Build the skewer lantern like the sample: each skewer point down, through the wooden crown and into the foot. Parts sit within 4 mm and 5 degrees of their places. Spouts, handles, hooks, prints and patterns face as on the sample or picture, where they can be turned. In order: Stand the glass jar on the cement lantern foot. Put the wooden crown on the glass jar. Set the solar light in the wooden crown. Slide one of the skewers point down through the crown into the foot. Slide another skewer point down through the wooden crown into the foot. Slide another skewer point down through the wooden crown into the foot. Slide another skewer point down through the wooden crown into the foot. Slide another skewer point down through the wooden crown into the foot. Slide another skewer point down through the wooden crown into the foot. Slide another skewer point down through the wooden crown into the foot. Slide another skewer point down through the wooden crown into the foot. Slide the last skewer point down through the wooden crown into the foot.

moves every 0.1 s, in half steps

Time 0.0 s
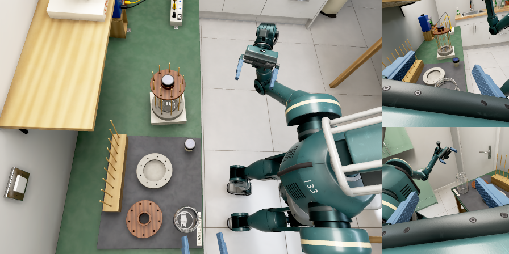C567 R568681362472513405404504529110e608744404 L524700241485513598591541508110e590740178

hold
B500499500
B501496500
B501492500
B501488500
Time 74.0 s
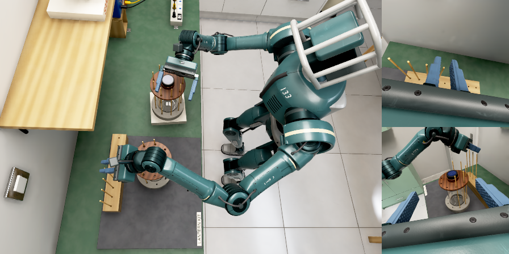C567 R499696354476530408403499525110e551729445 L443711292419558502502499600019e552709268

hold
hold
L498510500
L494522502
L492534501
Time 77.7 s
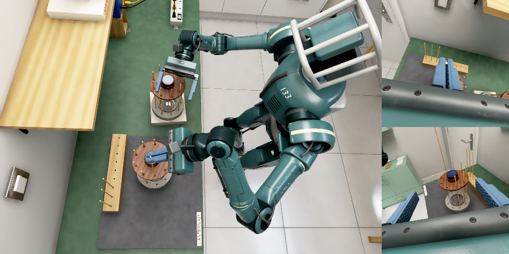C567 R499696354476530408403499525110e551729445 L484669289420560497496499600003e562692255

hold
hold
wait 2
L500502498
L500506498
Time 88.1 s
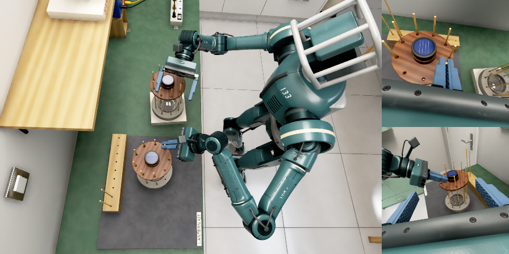C567 R499696354476530408403499525110e551729445 L491719315421560512515500599003e573714250

hold
hold
L500502500
L500502500500500500516
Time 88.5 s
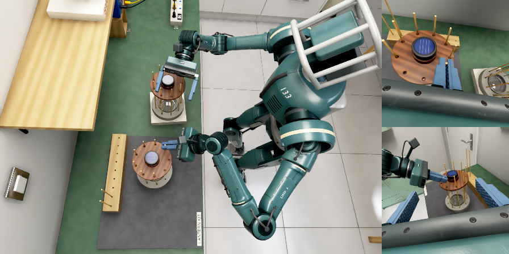C567 R499696354476530408403499525110e551729445 L492719315421560512515499599003e573714250

hold
hold
hold
L500496500
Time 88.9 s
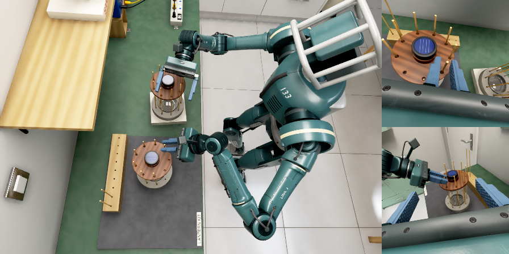C567 R499696354476530408403499525110e551729445 L492719315421560512515499599019e573714250

L498480500
L494464498
L479456489500498500500
L457458477500494500500
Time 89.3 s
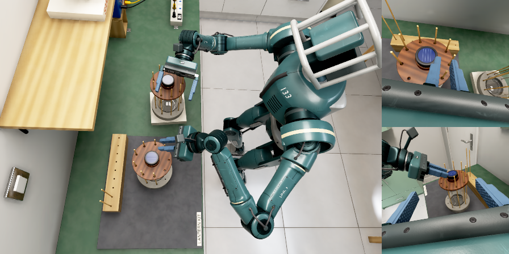C567 R499696354476530408403499525110e551729445 L488712313421560512514499599019e571712251

L436472466500492500500
L421486457500490502500
L415494453500490502500
L417496451500490502500
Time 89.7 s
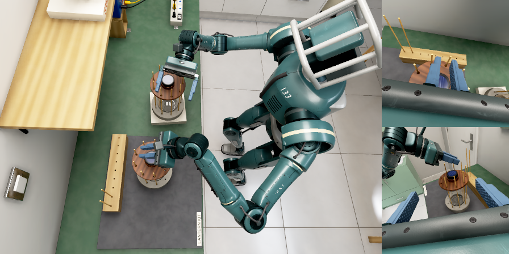C567 R499696354476530408403499525110e551729445 L472708304420560506507499600019e565711255

L421500445500490502500
L424504437500488502500
L428504429500488502500
L433508424500488502500
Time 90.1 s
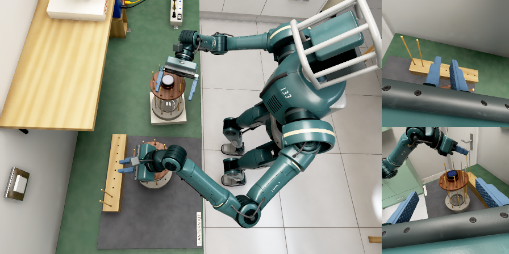C567 R499696354476530408403499525110e551729445 L458709292420559501500499600019e560710259

L437508424500490504500
L438508428500490504500
L450506441500492502500
L463504456498494502500
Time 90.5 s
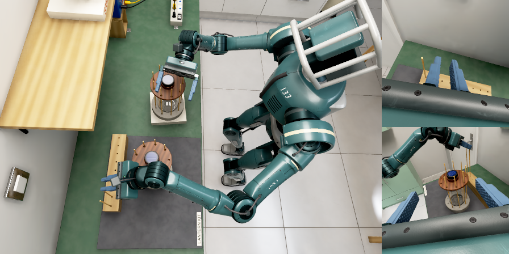C567 R499696354476530408403499525110e551729445 L445711276419558495493498600019e557709263

L481502477498496502500
L495502492
hold
hold
L496510500
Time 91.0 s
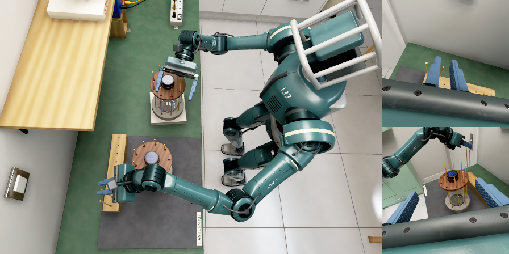C567 R499696354476530408403499525110e551729445 L443711274419558494492499600019e556708264

L494520498
L492532499
L494536500
L496532500
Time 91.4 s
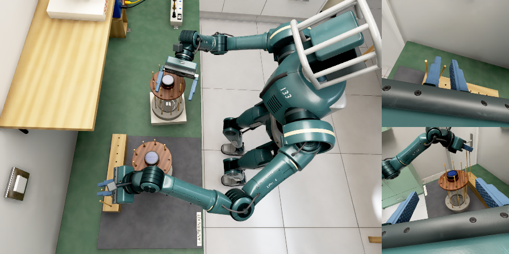C567 R499696354476530408403499525110e551729445 L442716274419558493492499600019e556711264

L498522500502500500500
L500514500
hold
hold
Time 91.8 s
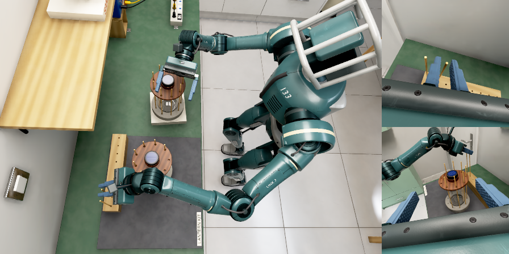C567 R499696354476530408403499525110e551729445 L441720274419558494491498600019e556712264

L500498500500500500481
hold
hold
hold
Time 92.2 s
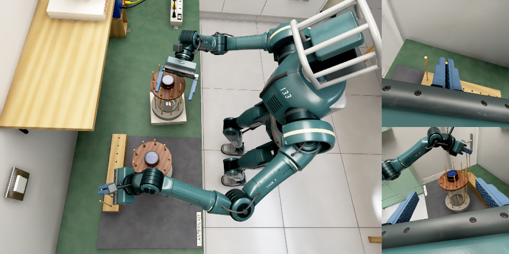C567 R499696354476530408403499525110e551729445 L441720274419558494491498600003e556712264

L500496500
L500478500
L500454500
L502426500
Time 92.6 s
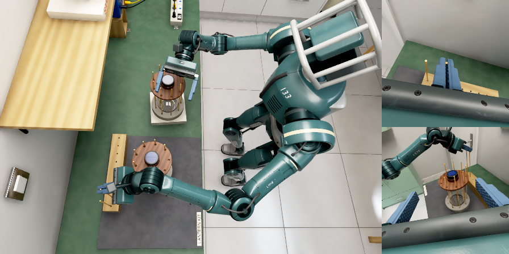C567 R499696354476530408403499525110e551729445 L441717274419558494492498600003e555710264

L506408502
L518406503
L534412506
L556426508500502498500
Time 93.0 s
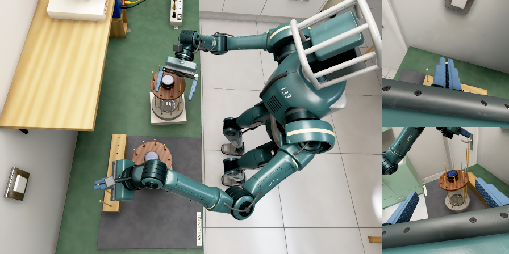C567 R499696354476530408403499525110e551729445 L445696275419558494492498600003e554702264

L573436513
L583442513500502498500
L585444513500504498500
L585446513
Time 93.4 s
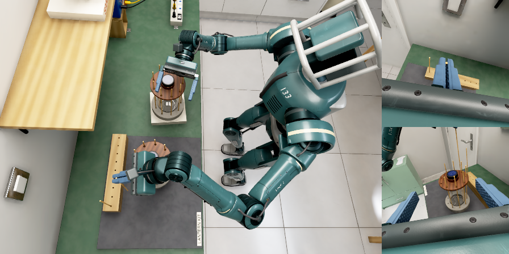C567 R499696354476530407403499525110e551729445 L462683277419558496494499600003e560699257

L587446516500504498500
L587444516500504498500
L585444517
L576444529500504498500
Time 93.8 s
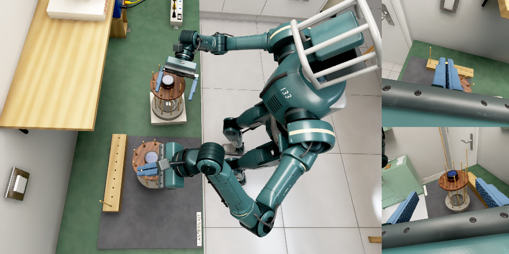C567 R499696354476530407403499525110e551729445 L481671281419559498496499600003e565695252

L564448540500504496500
L545458555
L528476558500502498500
L515508545
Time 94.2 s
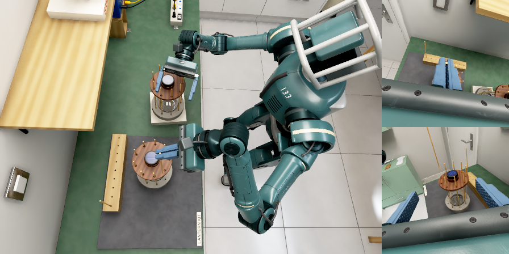C567 R499696354476530408403499525110e551729445 L491662291420560499498499600003e562689255

L508532525
L501538508
L500528502
L500514500
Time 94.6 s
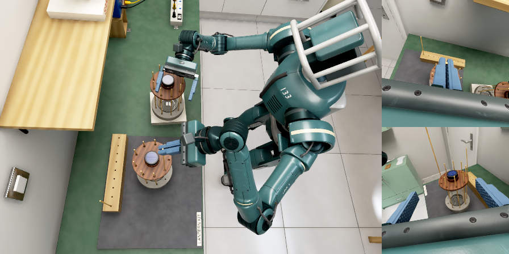C567 R499696354476530408403499525110e551729445 L492669294420560499499499600003e563692254

hold
hold
L500504500
L500512500
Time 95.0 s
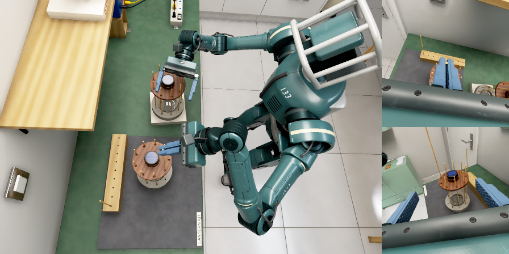C567 R499696354476530408403499525110e551729445 L492670294420560500499499600003e564693254

L502528500
L502542500
L500564498
L500582498
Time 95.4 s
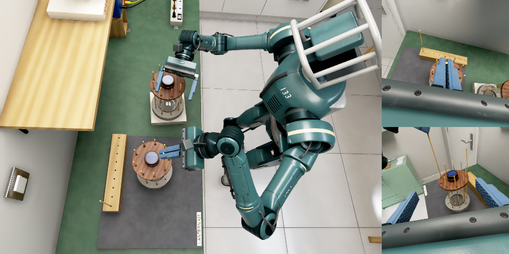C567 R499696354476530408403499525110e551729445 L492681294420560499498499600003e567697251

L502596500500500502500
L502600500
L502600500
L500596500
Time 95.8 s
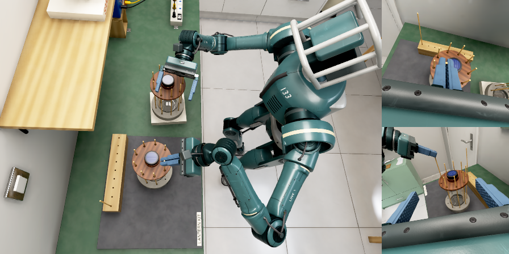C567 R499696354476530408403499525110e551729445 L492701294420559499498499600003e577705245

L500584500
L500570500e529506488
L502554500
L502540500
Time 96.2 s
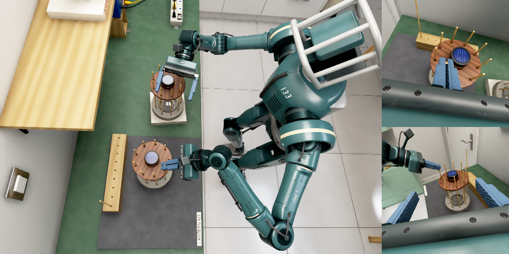C567 R499696354476530408403499525110e551729445 L492715294420559499498499600003e584708243

L500530500
L500520500
L500512500
hold
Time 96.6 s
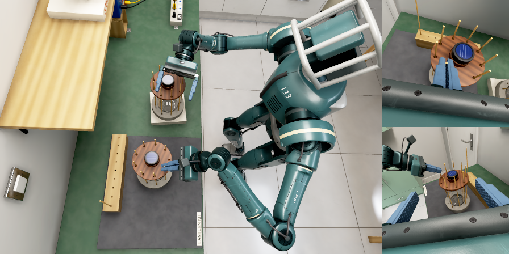C567 R499696354476530408403499525110e551729445 L492719294419559499498499600003e585708242

hold
hold
L500502500500500498516
hold
L498500500
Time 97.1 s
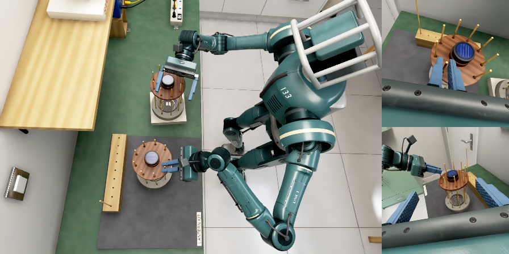C567 R499696354476530408403499525110e551729445 L492719294420560499498499600011e585709242

hold
L498488500
L498470498
L485460491
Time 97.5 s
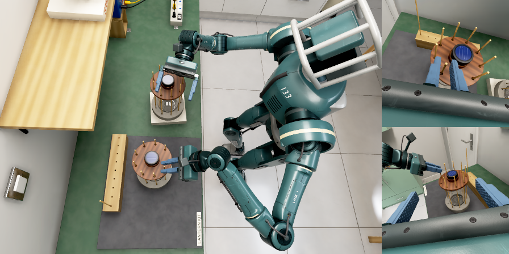C567 R499696354476530408403499525110e551729445 L492716294420560499498499600019e584708243

L465458480500498502500
L442470466500496502500
L425486455500494500500
L413498448500494500500
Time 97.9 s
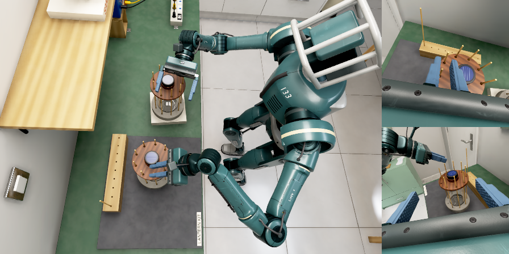C567 R499696354476530408403499525110e551729445 L483710289420559498496499600019e578709246

L409502448500494502500
L409504448500494504500
L407504446500494502500
L409502446500494502500
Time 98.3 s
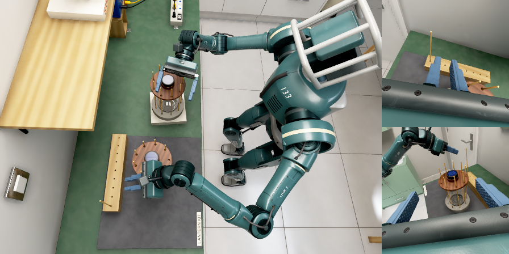C567 R499696354476530408403499525110e551729445 L464711278419559495492498600019e568710252

L411502446500492502500
L421502453498494502500
L438502464498496502500
L461502478
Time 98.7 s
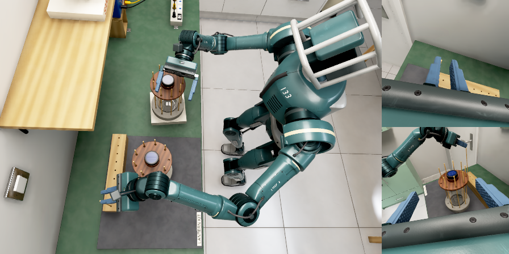C567 R499696354476530408403499525110e551729445 L445711266420559491488498599019e558708261

L483500489500498502500
hold
hold
hold
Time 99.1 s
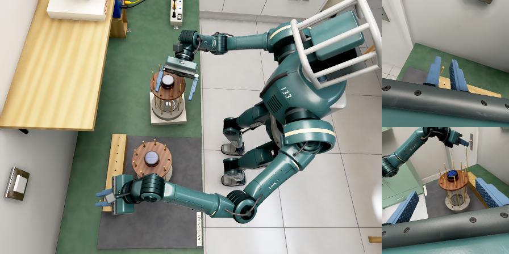C567 R499696354476530408403499525110e551729445 L443711265419558490487498599019e557707262

L496510498
L494522498
L492532499
L494536500
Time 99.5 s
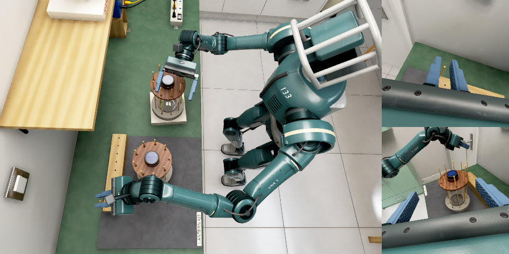C567 R499696354476530408403499525110e551729445 L442716265419558490487498599019e557709263

L496532500500498500500
L498522500
L500512500
hold
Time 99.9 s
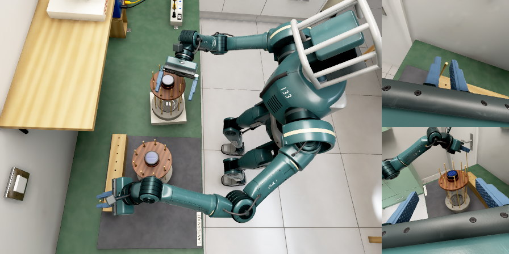C567 R499696354476530408403499525110e551729445 L441720265419558490486498599019e557711263

hold
L500498500500500500481
hold
hold
hold
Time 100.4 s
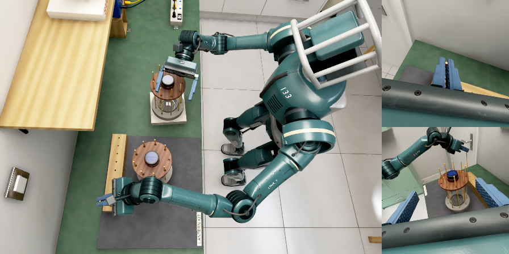C567 R499696354476530408403499525110e551729445 L442720265419558490486498599004e557711263

L500496502
L500478500
L502454500
L502426500
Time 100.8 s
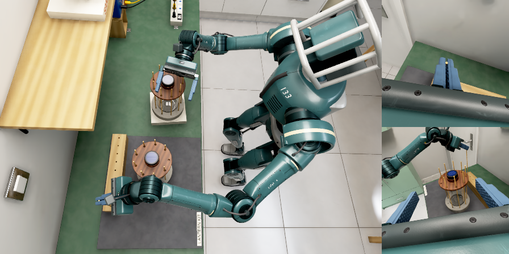C567 R499696354476530408403499525110e551729445 L442715265419558490486498599003e556709263

L504406502
L511398513500502500500
L519402523500504500500
L530410538500506500500
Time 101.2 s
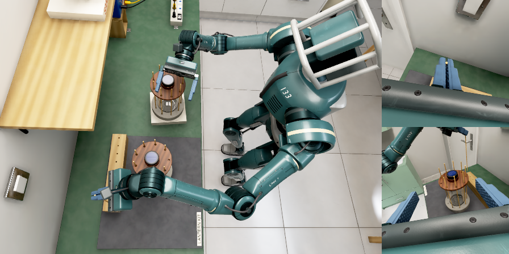C567 R499696354476530408403499525110e551729445 L444695267419558491488498599003e554700265

L539416551500506500500
L543420557500506500500
L544420559500508498500
L544422559500508498500
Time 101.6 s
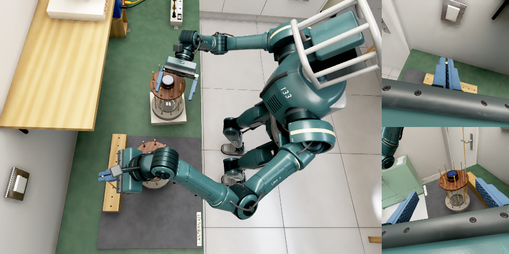C567 R499696354476530408403499525110e551729445 L453678279419558495493498600003e553693265

L544422559500508498500
L549426557500508498500
L555434556500508498500
L569454548500506500500
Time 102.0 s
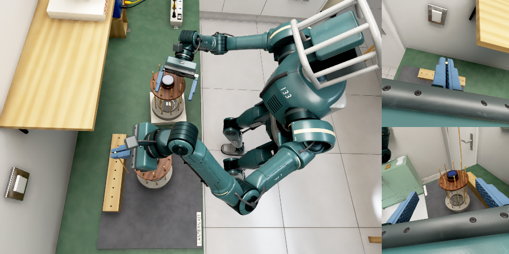C567 R499696354476530408403499525110e551729445 L462664290419559499498498600003e552685268

L584476541500506500500
L594492534500508498500
L598502532502508496500
L594510530502508498500
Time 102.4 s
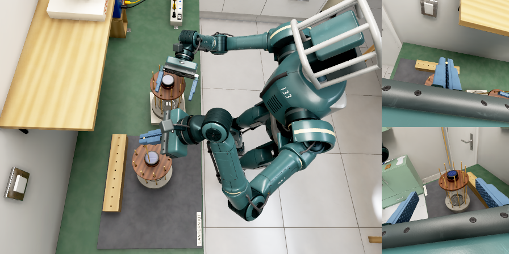C567 R499696354476530407403499525110e551729445 L483659299420559504503498600003e556686263

L582518527500506498500e528504470
L557536520500504498500e532508466
L529548510e530514470
L510546505e521520477
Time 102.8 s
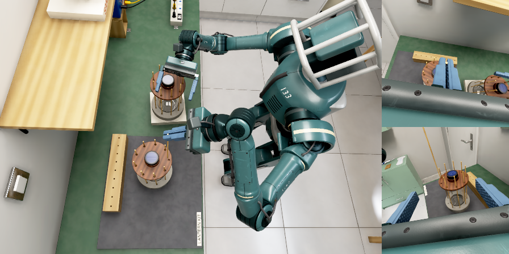C567 R499696354476530408403499525110e551729445 L495665304420560506506498600003e562688256

L502532502e509518491
L500514500e504512494
hold
L500500500
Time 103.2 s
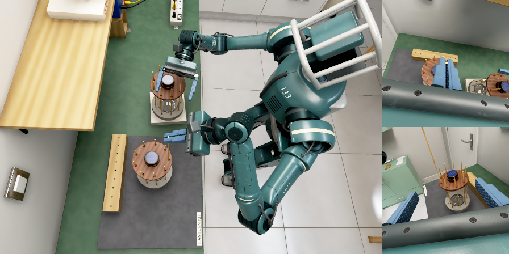C567 R499696354476530408403499525110e551729445 L496669304420560506506498600003e563691254

hold
L500502500
L500506500
L502514500
L502528500
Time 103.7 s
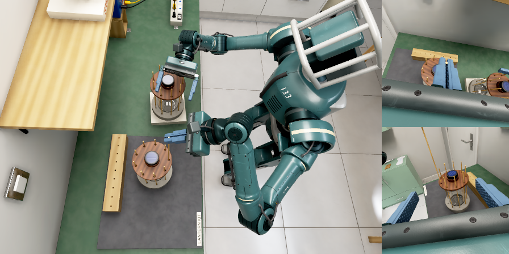C567 R499696354476530408403499525110e551729445 L496671304420560506506498600003e564691254

L500542500
L500564502
L500582502
L500594502
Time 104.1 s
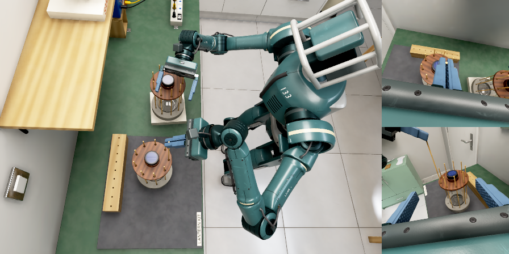C567 R499696354476530408403499525110e551729445 L496681304420560506506498600003e568698250

L502600502
L502600502
L500598502
L500584500
